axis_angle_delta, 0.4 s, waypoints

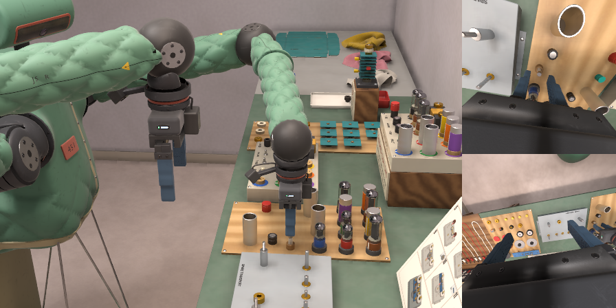R 508 -539 347, 0 0 -100, 0 100 0, 110. L 701 -224 61, 0 0 -100, 5 100 0, 34. Base. Camera 676 -1408 793, -8 90 -42, 100 7 -3

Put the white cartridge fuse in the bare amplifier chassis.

right position: 0.0 0.0 0.0
left position: 0.1 0.2 -2.3; rotation: 0.12 0.10 -0.99 0.5; gripper: 2.4
base: 0.0 0.0 0.0
